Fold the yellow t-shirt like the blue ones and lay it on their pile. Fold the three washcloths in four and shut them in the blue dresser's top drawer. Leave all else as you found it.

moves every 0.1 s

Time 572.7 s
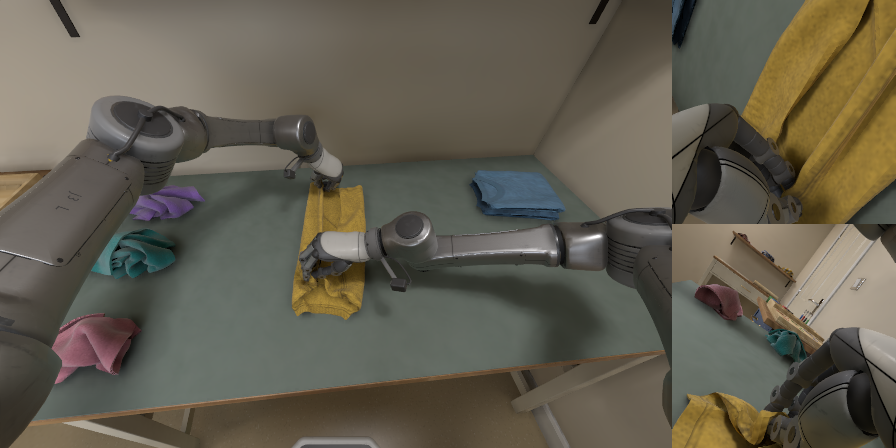C546 R487630336452588505413452509000t519549632i527561636m506559635r489554632e613578310 L489633417473585546405470500000t518453633i525437636m507440635r489445632e431551333 E500546

R489501500t503530483 Lt501488495
R492501500t502522489i495482492m500492496r500502500 Lt500492497i499509497m500503498r500498500
Rt499504498i497494497m500499499r500507500 Lt499502500i500503499m500499500r500493500
Rt498489502i498502499m500505500r500508500 Lt498509501i500498499m500495500r500492500
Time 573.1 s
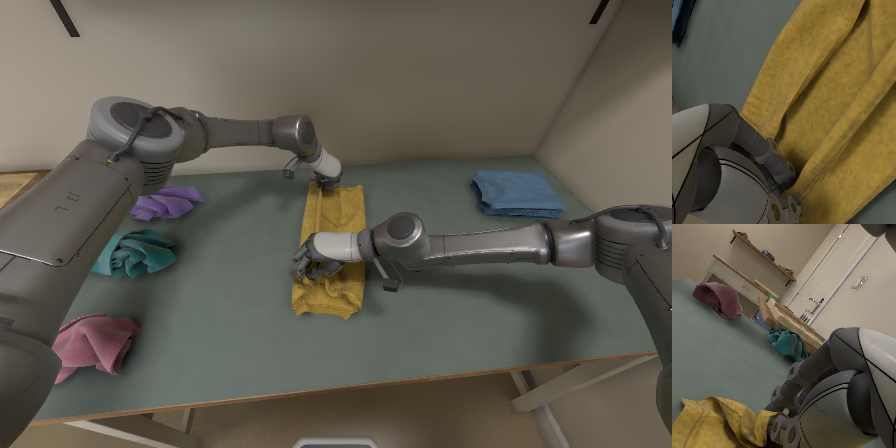C546 R484631336452588505413452509000t518549632i526562636m506559635r489556632e611578312 L489633418473585546405470500000t518454633i525438636m507439635r489443631e431551333 E500546

Rt498486502i499503499m500506500r500508499 Lt498511502i500497500m500495500r500492500
Rt497486502i499503499m501506500r500506500 Lt498510501r500495500
Rt499493501i500503500m500503500r500504500 Lt499504500
Rt500499501i500501501m500500501
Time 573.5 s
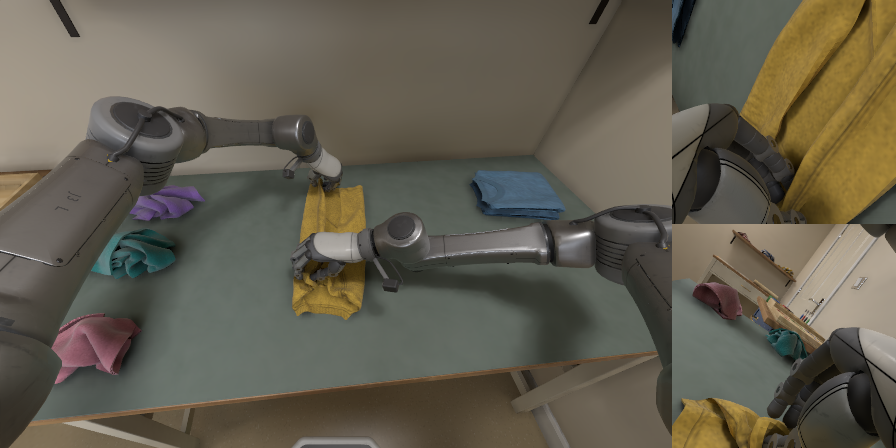C546 R484631336452588505413452509015t516534634i524565635m507566635r489565631e611578312 L488633418473585546405470500014t516465634i525435636m507435635r489435631e431551333 E500546

Rt500499500i500503500m500502500r500503500 Lt500501500i500498500m500499500r500498500
Rt499496500i500505500m500505500r500506500 Lt499504500i500495500m500495500r500495500
Rr500505500 Li500495500r500495500
hold
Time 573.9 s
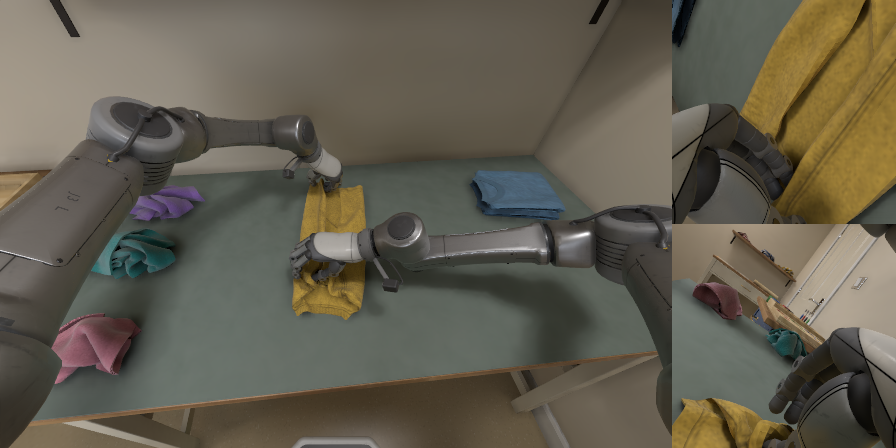C546 R484631336452588505413452509024t515531634i525570635m506571635r489571631e611578312 L488633418473585546405470500022t515469634i525430636m507430635r489430631e431551333 E500546

hold
Rt500498500i500502500m500502500r500502500 Lt500503500i500498500m500498500r500497500
Lm500498500
hold
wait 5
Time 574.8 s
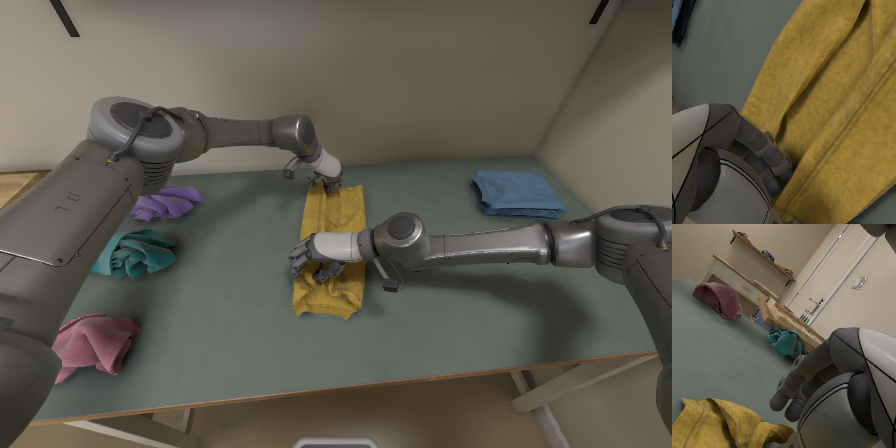C546 R484631336452588505413452509027t515529634i525572635m506573635r489573631e611578312 L488633418473585546405470500028t515472634i525428636m507428635r488426631e431551333 E500546

R509480498t500498500i500501500m500501500r500501500 L505481489t500501500i500499500m500499500r500499500
R518464497501500499500 L510465481499500499500
R521465497500503498500r500501500 L508464481498497497500i500499500m500499500
R519477499499505496500t500499500i500501500m500501500r500501500 L501476487496494494500t500501500i500499500m500499500
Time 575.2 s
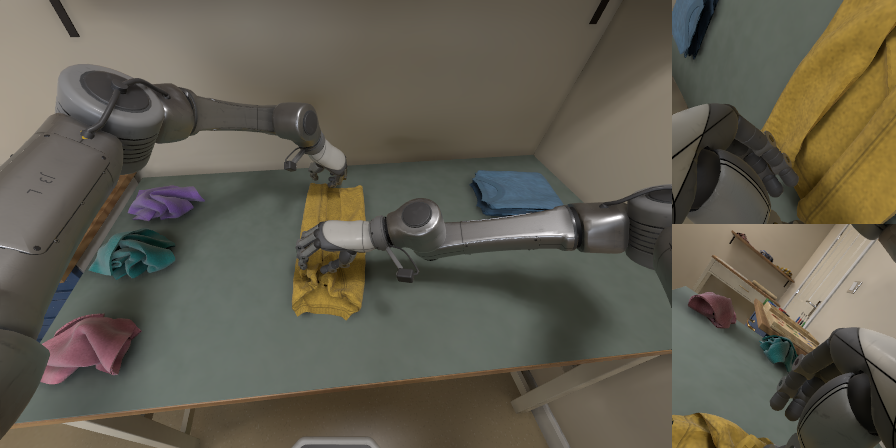C546 R490621336453588506412453511030t515528634i525573635m506574635r489574631e616566312 L491623412474586545404472499029t515472634i525427636m507427635r488426632e428540333 E500546

R519484505498507494500 L495484493494491492500i500499500m500499500
R520487510497508492500t500499500i500501500m500501500r500501500 L491487496493489490500i500499500m500499500r500499500
R521488514497509492500 L490488497493488489500
R522488518497509492500t500499500i500501500m500501500r500501500 L487489497493488490500t500501500i500499500m500499500
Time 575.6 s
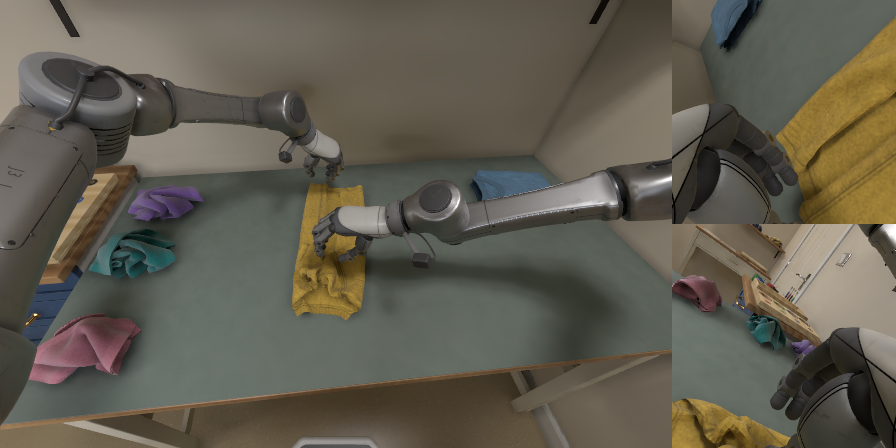C546 R500615340463593507410462523032t515527634i525574635m506575635r489575632e619547311 L489617410481592533402484486031t515473634i525426636m507426635r488425632e421538331 E500546

R523489522498509492500 L487490497493489490500
R522491525498509492500t500499500i500501500m500501500r500501500 L487490498493488490500i500499500m500499500r500499500
R521492529497509492500 L485492499493488490500
R519493530497509492500t500499500i500501500r500501500 L486494499493488490500t500501501i500499500m500499500
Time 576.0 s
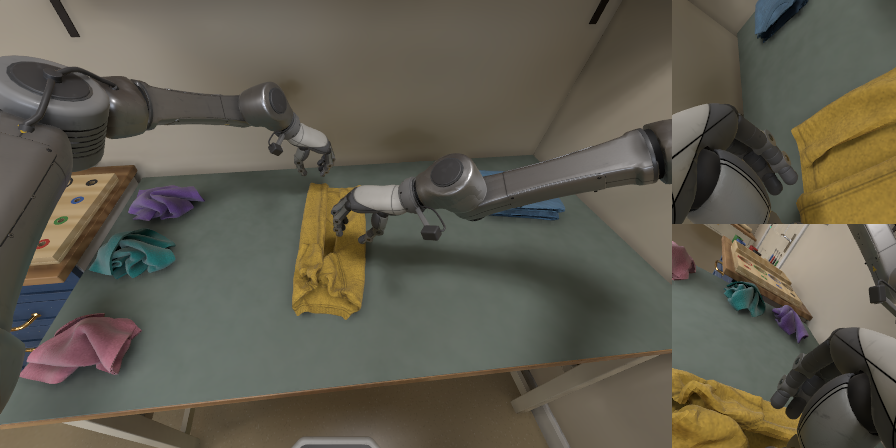C546 R510611351474596508411473536033t515526634i525575635m506576635r489576632e617531311 L484614409490597520405496470033t515473634i525425636m507425635r488424632e413538329 E500546

R517494531498509492500 L487495499494489490500
R514495532498509492500t500499500i500501500m500501500r500501500 L489495499494489490500t500501500i500499500m500499500r500499500
R512496532498509492500 L491497499493488490500
R509497532498510492500t500499500i500501500r500501500 L493498500493488490500
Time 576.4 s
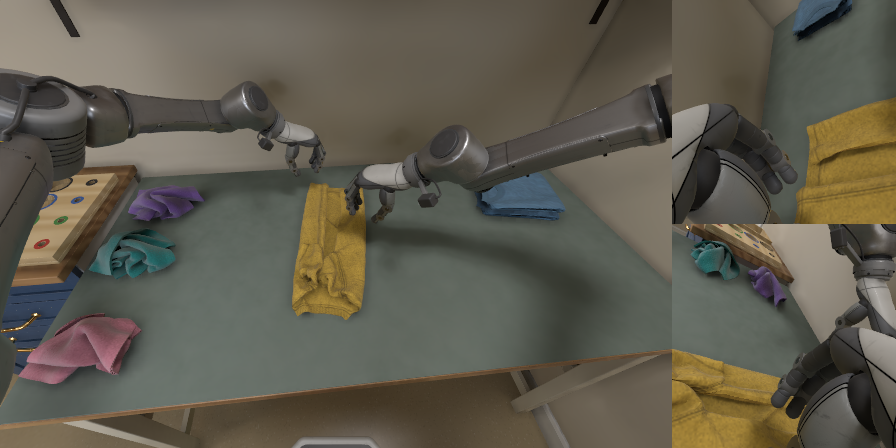C546 R517610365486599506414485549035t514525634i525576635m506576635r489577632e610519312 L480612409502600509411506454035t514475634i525424636m507424635r488423632e407541327 E500546

R506498532498512494500 L496499500495487493500t500501500
R503500532499514496500t500499500m500501500 L499501499497485497500t500501500i500499500m500499500r500499500
R503503533499516497500 L502502499499484500500
R502506535499517498500t500499500i500501500r500501500 L503504500499483502500t500501500
